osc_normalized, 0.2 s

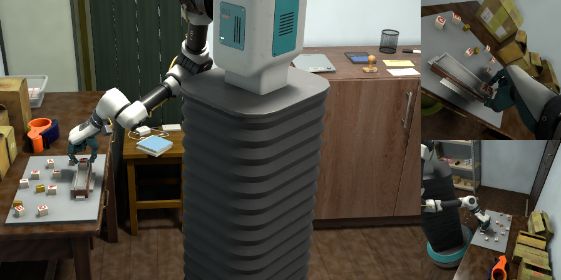R 270 -428 819, -10 -13 -99, 79 -61 0, 19, tips 15 24 124, 17 71 125, 7 45 65, -10 41 57, -22 41 52. Base. Camera 1103 974 1712, -62 -63 -46, -72 70 1

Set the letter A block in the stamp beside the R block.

[0.000, 0.000, 0.000, 0.000, 0.000, 0.000, 0.56, 0.001, 0.008, 0.000, 0.003, -0.014, 0.000, -0.006, 0.001, 0.019, -0.006, 0.005, 0.020, 0.005, -0.023, 0.013, 0.000, 0.000, 0.000]
